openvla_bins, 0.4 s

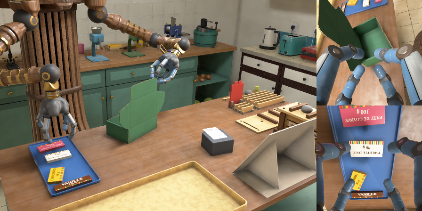R -455 126 1415, -2 92 39, 97 11 -22, 106, tips 0 -63 179, 63 0 179, 0 63 179, -63 0 179. L -8 -152 1774, -56 75 -35, -83 -47 30, 37, tips 0 28 179, 28 0 179, 0 -28 179, -27 0 179. Base. Camera 807, 2 -92 -39

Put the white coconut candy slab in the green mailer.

127 128 128 127 128 129 139 128 128 128 128 128 128 128 128 128 128 128 128 145 113 107 149 80 150 48 128 128 128 128 128 128 128 128 128 128 128 128 128 128 128
